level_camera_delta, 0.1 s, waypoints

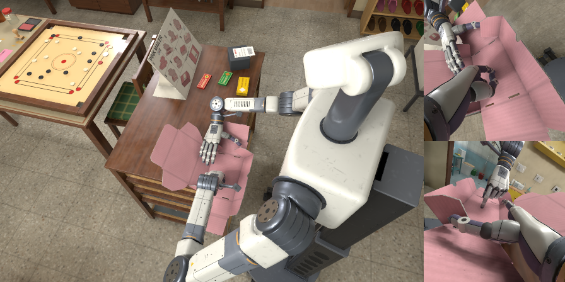R -38 1126 649, 10 92 -39, -38 -33 -87, 96, tips 106 14 81, 27 145 95, 4 153 102, -17 145 97, -39 123 85. L -45 1123 467, -2 99 -16, -16 -16 -97, 0, tips 33 -78 95, 29 -110 122, 5 -40 64, -10 -37 59, -22 -38 54. Base. Camera 1965, -5 84 54, 100 7 0

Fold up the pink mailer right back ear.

R499512501500500500500t500500500i499498502m500499501r500500500l500500500 L500507498496500501500t500500501i500499500m500499499r500500500l500501501 B500500500
